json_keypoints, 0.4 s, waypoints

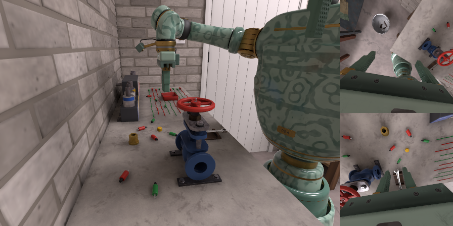R 483 -264 200, 1 0 -100, -34 -94 0, 34. L 513 231 356, 0 0 -100, 0 -100 0, 110. Base. Camera 771 288 334, -45 -82 -35, -88 48 0
{"right": {"points": [482.2, -263.7, 319.8, 492.1, -238.5, 199.9, 473.8, -289.0, 199.7]}, "left": {"points": [512.9, 230.9, 476.0, 512.8, 165.9, 356.0, 512.7, 295.9, 356.1]}, "base": [0.0, 0.0, 0.000]}

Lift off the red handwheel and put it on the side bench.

{"right": {"points": [492.6, -124.8, 362.0, 502.4, -99.3, 242.1, 484.1, -149.8, 241.9]}, "left": {"points": [513.1, 231.2, 475.9, 513.0, 166.2, 355.9, 512.9, 296.2, 355.9]}}
